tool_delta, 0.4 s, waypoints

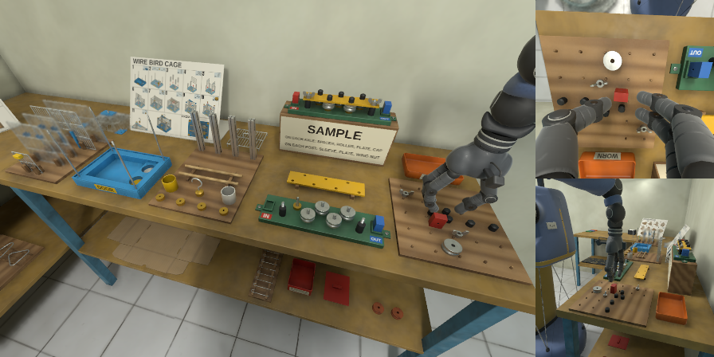R 450 458 412, -1 100 0, -95 -1 30, 40, tips 0 -33 177, 15 29 178, -15 29 178. Camera 545, 0 67 75, 100 1 0

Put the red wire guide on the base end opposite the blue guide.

R498492519501500504487t500503501i500500501m500500501
